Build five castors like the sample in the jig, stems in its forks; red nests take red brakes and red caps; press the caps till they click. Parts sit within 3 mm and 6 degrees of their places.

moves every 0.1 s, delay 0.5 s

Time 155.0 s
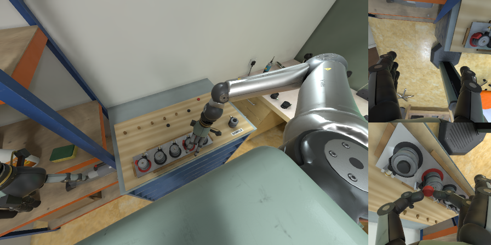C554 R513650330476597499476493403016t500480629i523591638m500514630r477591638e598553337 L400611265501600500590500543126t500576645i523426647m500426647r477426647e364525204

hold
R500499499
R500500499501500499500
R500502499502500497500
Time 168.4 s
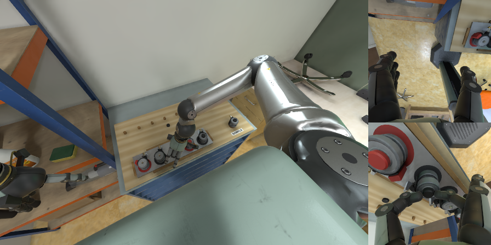C554 R489657319476597505477500403028t500475628i523589640m500520630r477584642e568560347 L400611265501600500590500543126t500576645i523426647m500426647r477426647e363525204

R492484530498500500500i500507494e505486499
R488494544498500500500r500502498e503494499
R485504551498500500500e498500501
R485511551498500500500i500501499e492503502
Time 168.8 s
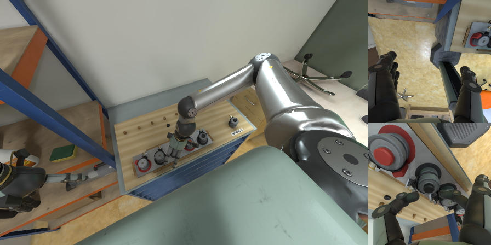C554 R489652320476597505477499403038t500471629i523595635m500526630r477599632e568556348 L400611265501600500590500543126t500576645i523426647m500426647r477426647e363525204

R485515551498500501500 Le500497502
R486518549
R488519543499500501500
R491520536
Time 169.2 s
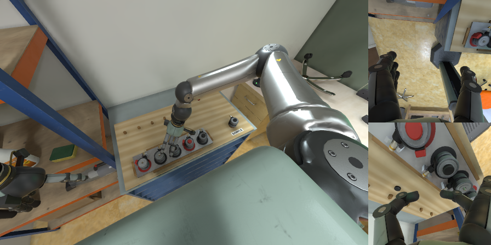C554 R484648338476597502477496403038t500471629i523602630m500527630r477602629e569552348 L400611265501600500590500543126t500576645i523426647m500426647r477426647e363525204

R493515526
R496510515
R499504505
R501500500500500500500
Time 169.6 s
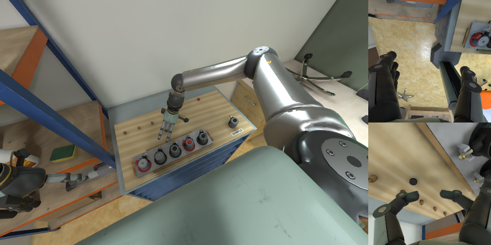C554 R478657359475597499477493403038t500471629i523602629m500527630r477602629e562555348 L400611265501600500590500543126t500576645i523426647m500426647r477426647e364525203

hold
R501500500
hold
R501501499t500502500m500499500
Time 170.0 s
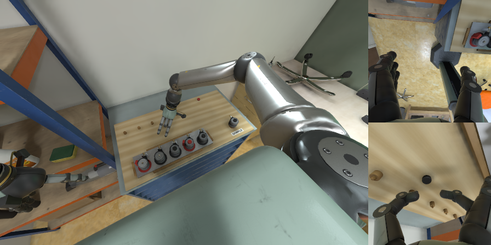C554 R475662367475597499477493403038t500471629i523603629m500527630r477602629e558558348 L400611265501600500590500543126t500576645i523426647m500426647r477426647e364525203

R501508499t500505500m500495500
R501516498t500505500
R501519498t500504500m500495500
R501518499501501500500t500503500m500495500
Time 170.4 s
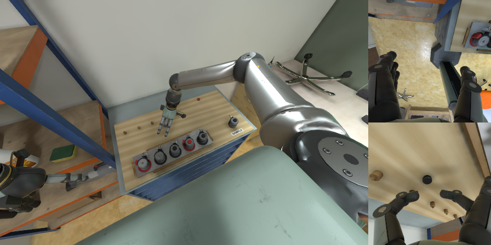C554 R475662367475597499477493403038t500471629i523603629m500527630r477602629e557558349 L400611265501600500590500543126t500576645i523426647m500426647r477426647e364525203

R501513500m500495501
R501508499t500503499m500495500
R501503499t500504499m500495500
Rt500504500m500495500
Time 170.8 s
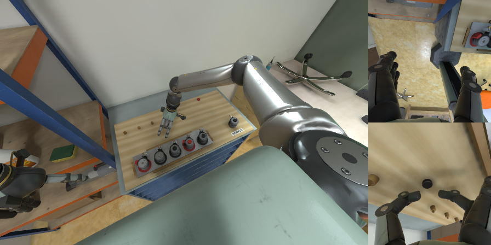C554 R475668367475597499477493403030t500475629i523603629m500522630r477602629e556562348 L400611265501600500590500543126t500576645i523426647m500426647r477426647e364525203

Rt500504500m500495500
Rt500500499i500499501m500498499
Rt500501499i500496503m500497498r500496503
Ri500494505r500495504
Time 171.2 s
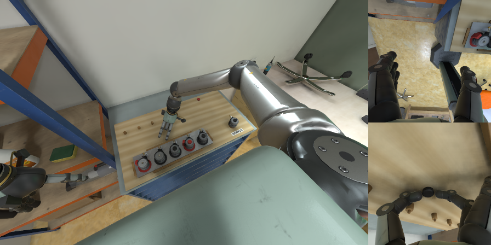C554 R475672367476597500476494403021t500478629i523603629m500517631r477602629e555564348 L400611265501600500590500543126t500576645i523426647m500426647r477426647e364525203

R501495500t500503499i500494505m500495498r500495504
R501489498i500494505r500496504
R500481493i500494504r500495504
R500474486i500496503r500494505
R499470474t500503499
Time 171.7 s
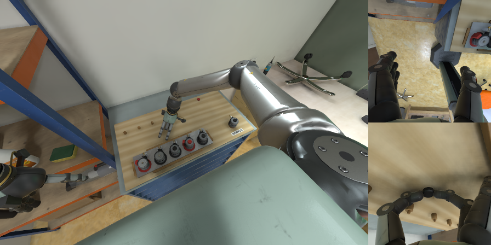C554 R475672367476597500476494403018t500479629i523598633m500515630r477599632e555564348 L400611265501600500590500543126t500576645i523426647m500426647r477426647e364525203

R497469464i500497502r500497502
R496472456i500499501r500500499e502486501
R496476453r500501499
R496480449t500502499i500501499r500499500
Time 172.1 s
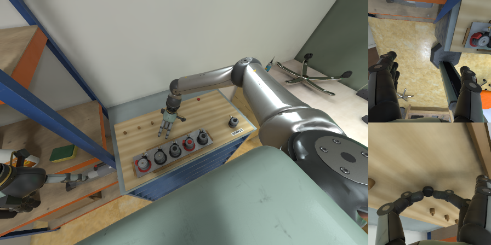C554 R475665364475597500476494403016t500480629i523592637m500513630r477594636e558561348 L400611265501600500590500543126t500576645i523426647m500426647r477426647e364525203

R496484448i500503498r500499501
R496489448
R495492447i500501499e481499502
R496498451i500502499e477501501
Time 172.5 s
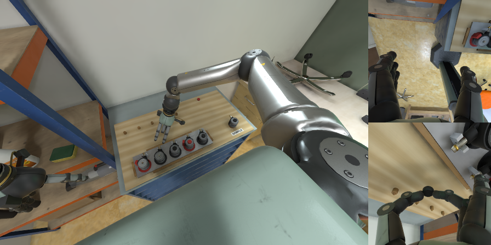C554 R473653346475597500476494403016t500480629i523592638m500513630r477592638e560555349 L400611265501600500590500543126t500576645i523426647m500426647r477426647e364525204

R497504458e477505500
R499507471499499500500i500499500
R500507484
R500504493
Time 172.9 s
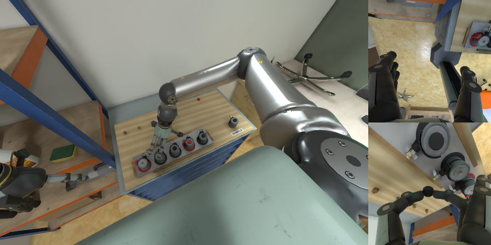C554 R471647324475597500476494403016t500480629i523594637m500513630r477591638e554554349 L400611265501600500590500543126t500576645i523426647m500426647r477426647e364525204

Ri500498501
hold
hold
R501501499502500499500
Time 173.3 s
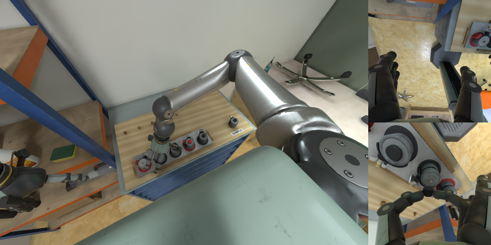C554 R470650311476597499477493403016t500480629i523593637m500513630r477591638e546557349 L400611265501600500590500543126t500576645i523426647m500426647r477426647e364525204

R501504498504500497500
R501505498505500496500
R501505498505500495500
R501505498504500496500
R501504498504500496500
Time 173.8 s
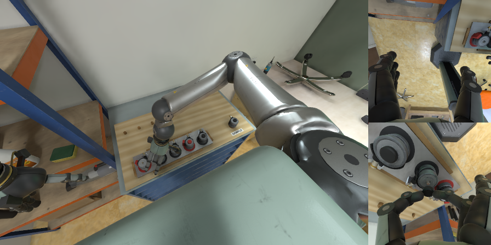C554 R469650310476597499477493403016t500480629i523591638m500513630r477591638e545557349 L400611265501600500590500543126t500576645i523426647m500426647r477426647e364525204

R502504499
R502504499
R502505499
R501504499
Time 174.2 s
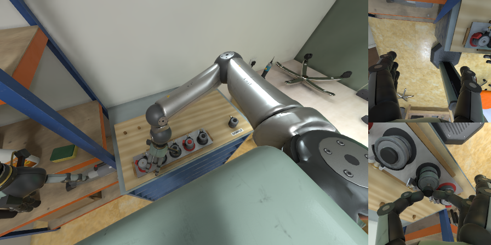C554 R469653310482598506477502403016t500480629i523591638m500513630r477591638e536557347 L400611265501600500590500543126t500576645i523426647m500426647r477426647e364525204

R501502500i500499501r500499500
hold
Ri500498501
Rt500503498
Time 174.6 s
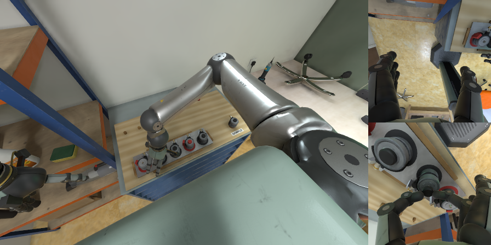C554 R470655309485598509477505403016t500480629i523591638m500513630r477591638e533558347 L400611265501600500590500543126t500576645i523426647m500426647r477426647e364525204

hold
Ri500500501r500499501
R501501499t500505498m500493497r500500501
R501504499t500508496i500498502m500489494r500497502
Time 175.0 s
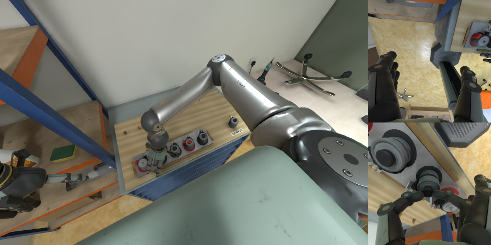C554 R470656309485598508477505403016t500480629i523590638m500513630r477589639e533559347 L400611265501600500590500543126t500576645i523426647m500426647r477426647e364525204

R501506499t500509495i500497502m500486492r500495503
R502508499t500510495i500497502m500486493
R502509499i500497502m500487494r500495503
Rr500495503
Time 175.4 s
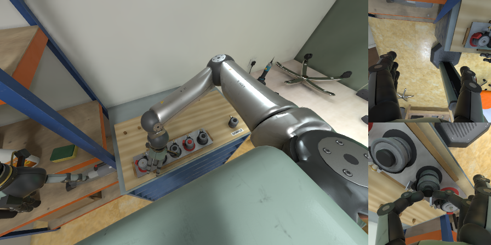C554 R469656309485598509477505403016t500480629i523590639m500513630r477590639e533559346 L400611265501600500590500543126t500576645i523426647m500426647r477426647e364525204

hold
hold
R502504499t500505498m500493497
R502501499t500500501m500499500r500502499
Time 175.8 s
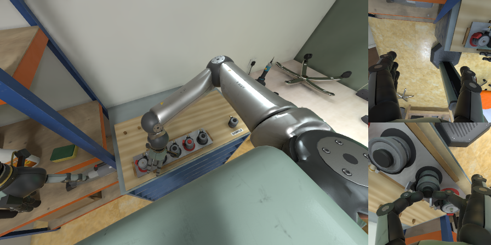C554 R469657310484598509477505403016t500479629i523587641m500513629r477585642e533560347 L400611265501600500590500543126t500576645i523426647m500426647r477426647e363525204

R502500499t500499500m500500501r500502499
Ri500501500m500501500
Rt500498500
Rt500498500m500502500
R502498500t500494501i500502499m500506501r500502499
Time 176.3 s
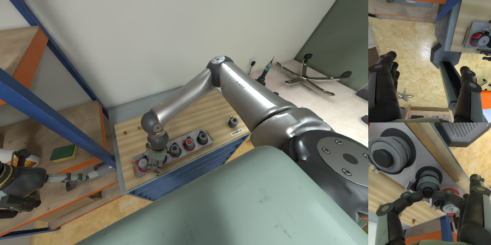C554 R469657310485598509477505403016t500479628i523585642m500513629r477581644e533560347 L400612265501600500590500543126t500576645i523426647m500426647r477426647e364525204

R501496500t500491500i500508494m500511501r500510493
R501493499t500493501i500508495m500511501r500515490
R502489500t500497500i500511491m500508501r500515490
R505486508500502501500i500509493r500511492
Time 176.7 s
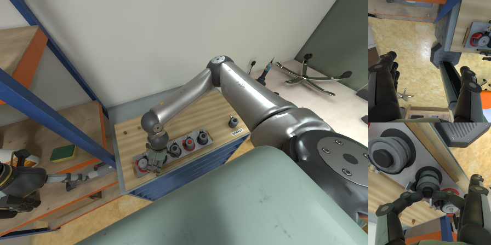C554 R469657309485598509477505403018t500478628i523586642m500514629r477583643e533560346 L400611265501600500590500543126t500576645i523426647m500426647r477426647e364525204

R510485517500505501500t500501500i500509493
R517488529500507502500i500506495r500503498e532489505
R522491540500509503500e545489506
R525494545500511503500
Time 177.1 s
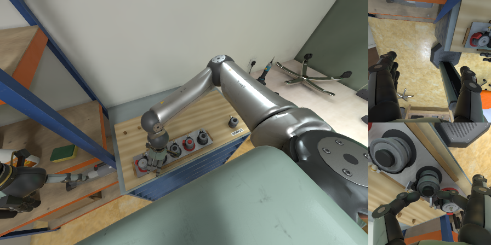C554 R470655309485598508477505403036t500471629i523592638m500524630r477594636e534558347 L400611265501600500590500543126t500576645i523426647m500426647r477426647e364525204

R526496547500512503500r500502498
R526498547500511503500
R526499548500511503500
R526500548501511503500
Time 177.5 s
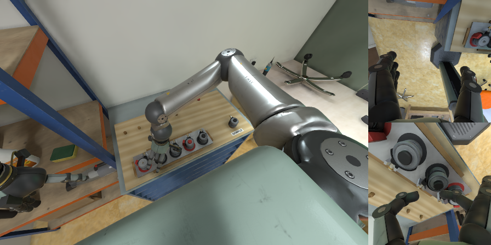C554 R475650319483598510469504405038t500471629i523601630m500526630r477601630e548553349 L400611265501600500590499543126t500576645i523426647m500426647r477426647e364525204

R526501547501511503500
R526502547500511503500e530499493
R525502548500511503500e523499493
R525502547500511503500e521502493
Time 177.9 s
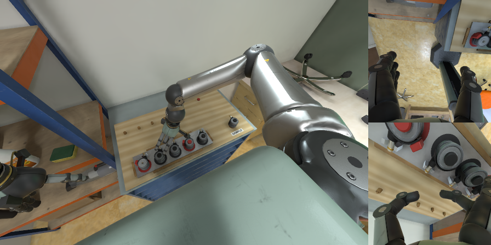C554 R485649340481597513453502412037t500471629i523602629m500526630r477601631e568552348 L400611265501600500590500543126t500576645i523426647m500426647r477426647e363525203

R526504547500511503500e517502494
R525504548501510503500e510501496
R525504548501510503500
R525504547500510503500
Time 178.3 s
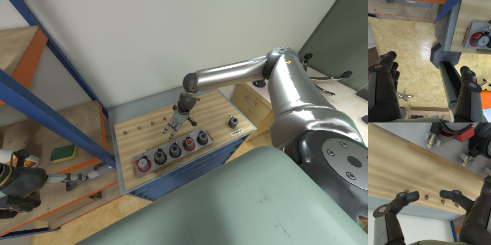C554 R496649362479596516438500421037t500471629i523602629m500526630r477601631e581552344 L400611265501600500590500543126t500576645i523426647m500426647r477426647e363525203

R525506546500510503500
R524507547501510503500
R524508546501509502500
R524509546500508502500
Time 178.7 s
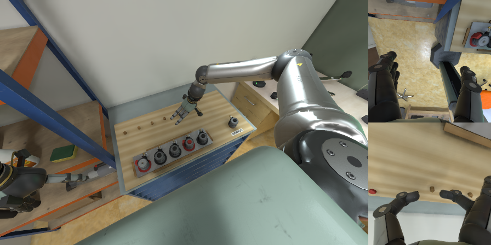C554 R507651384478595520427497432037t500471629i523602629m500526630r477601631e587553342 L400611265501600500590500543126t500576645i523426647m500426647r477426647e363525203

R524510545500508502500
R522511541501506502500
R519512535501505501500
R514509525
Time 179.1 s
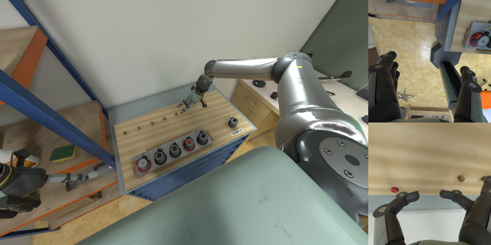C554 R520655407477594523417493445037t500471629i523602629m500526630r477601631e585556342 L400611265500600500590500543126t500576645i523426647m500426647r477426647e363525203

R508506514
R504502505
hold
R500499499
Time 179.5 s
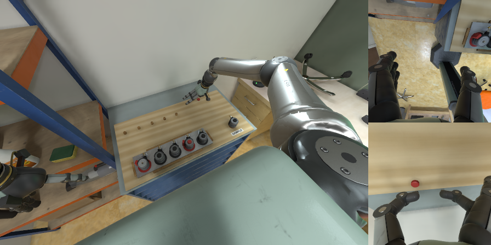C554 R529660426477594525412491453037t500471629i523602629m500526630r477601631e576561345 L400611265500600500590500543126t500576645i523426647m500426647r477426647e363525203

hold
hold
hold
hold
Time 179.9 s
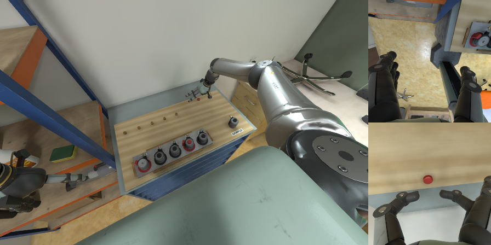C554 R532662430477594526412491454037t500471629i523602629m500526630r477601631e572563346 L400611265501600500590500543126t500576645i523426647m500426647r477426647e363525203

R500498498
hold
hold
R500499498
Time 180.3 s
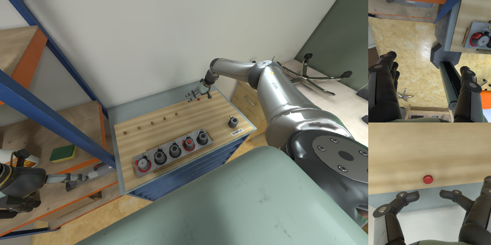C554 R532662430477594526412491454037t500471629i523602629m500526630r477601631e572563346 L400611265501600500590500543126t500576645i523426647m500426647r477426647e363525203

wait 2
R499507498500501501500t500504500m500497500r500502498
R498516498t500505500m500495500
R498519499t500505500
R499517499m500495500r500502498
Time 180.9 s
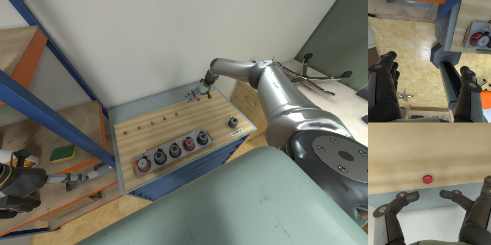C554 R531662430477594526412491454037t500471629i523602629m500526630r477601631e572563346 L400611265501600500590500543126t500576645i523426647m500426647r477426647e363525203

R500512499500500500500t500503500m500495500
R501507499m500495500
R500503498t500503500m500495501
Rt500504500m500495501
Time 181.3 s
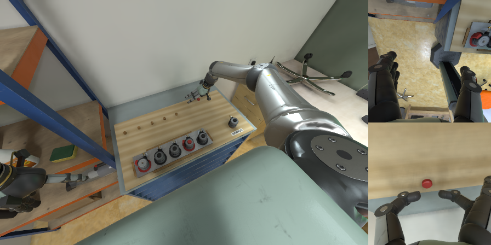C554 R531668430477594526411490455030t500475629i523602629m500523630r477601631e569567346 L400611265501600500590500543126t500576645i523426647m500426647r477426647e363525203

R501500498t500504500m500495500
Rt500504500m500497500
Rt500500499i500499501m500497498r500502498
R500499498t500501498i500495504m500496497r500499501
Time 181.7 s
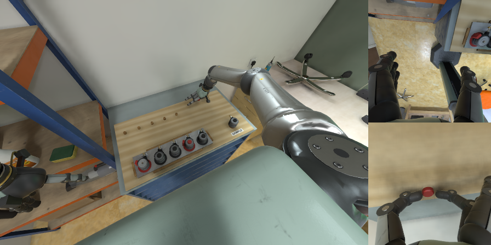C554 R531672430477594526411491455022t500478629i523602629m500517630r477600631e567570345 L400611265501600500590500543126t500576645i523426647m500426647r477426647e363525203

R500495498i500494505r500498502
R499489496t500503499i500494505m500495499r500497502
R494483488500499500500t500502499i500494505m500496499r500497502e513485501
R488479478i500494504
R481479467500498500500i500496502r500496503
